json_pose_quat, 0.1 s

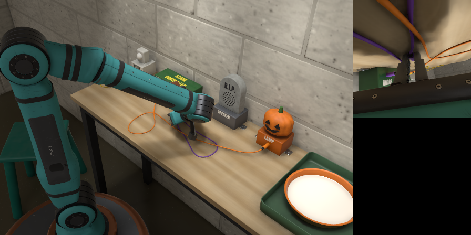R 492 -110 16, 27 68 -68, -93 36 0, 11. Camera -369 -791 871, 62 49 -61, 61 -79 0
{"arm": {"position": [0.492, -0.110, 0.016], "rotation": [0.331, -0.519, 0.755, 0.226], "gripper": 0.011}}

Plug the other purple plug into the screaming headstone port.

{"arm": {"position": [0.493, -0.113, 0.022], "rotation": [0.338, -0.496, 0.770, 0.216], "gripper": 0.000}}
